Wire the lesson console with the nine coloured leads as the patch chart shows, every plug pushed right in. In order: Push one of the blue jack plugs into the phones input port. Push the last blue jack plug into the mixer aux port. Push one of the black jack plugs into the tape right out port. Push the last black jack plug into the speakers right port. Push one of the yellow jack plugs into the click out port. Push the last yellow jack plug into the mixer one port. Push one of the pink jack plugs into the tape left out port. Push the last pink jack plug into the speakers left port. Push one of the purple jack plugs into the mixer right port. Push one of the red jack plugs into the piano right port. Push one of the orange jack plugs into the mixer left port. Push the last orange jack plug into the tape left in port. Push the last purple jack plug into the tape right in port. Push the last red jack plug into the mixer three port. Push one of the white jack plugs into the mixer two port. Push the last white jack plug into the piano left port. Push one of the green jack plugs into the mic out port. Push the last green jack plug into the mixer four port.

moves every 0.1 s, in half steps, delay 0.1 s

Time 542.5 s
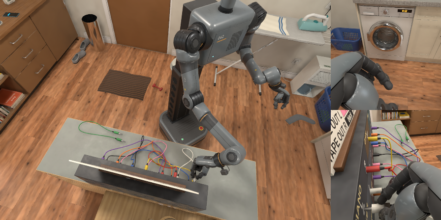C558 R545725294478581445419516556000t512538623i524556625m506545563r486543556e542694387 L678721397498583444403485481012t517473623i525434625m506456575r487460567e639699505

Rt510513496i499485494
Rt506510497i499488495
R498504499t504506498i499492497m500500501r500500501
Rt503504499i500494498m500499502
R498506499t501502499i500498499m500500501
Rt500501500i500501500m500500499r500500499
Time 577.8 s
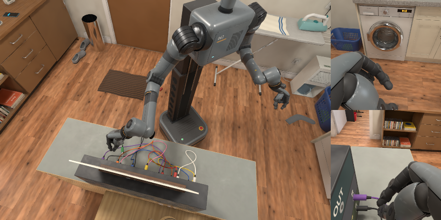C558 R440727326484587453416513553000t516541623i524552624m506544568r487541561e491696423 L677721396498583444403485481012t517473623i525434625m506456575r487460567e639699505

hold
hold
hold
R502504516500494500500i500498499m500500501
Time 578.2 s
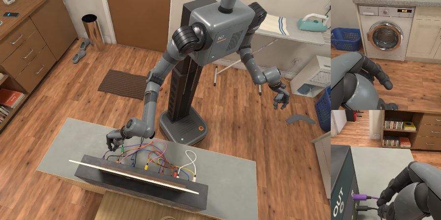C558 R440727326484587453416513553000t516541623i524552624m506544568r487541561e491696423 L677721396498583444403485481012t517473623i525434625m506456575r487460567e639699505

R506510535500488500500t500498500i500502500m500500502r500499502
R508516558500480500500t500492500i501508501m500500505r500499504
R511520576500476500500t500489501i501511501m500500506r500499505
R510522580498474499500m500500504r500500504e501474613
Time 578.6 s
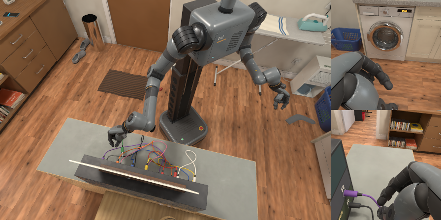C558 R442730337490587452410513541000t516534623i525559625m506544573r487540565e492695439 L677721396498583444403485481012t517473623i525434625m506456575r487460567e639699505

R510526573497474501500e483454608
R507536552500480500500i500501500e474452581
R504546531500486500500t501501500i500499500e477464547
R502550516500490500500t501501500e488482523
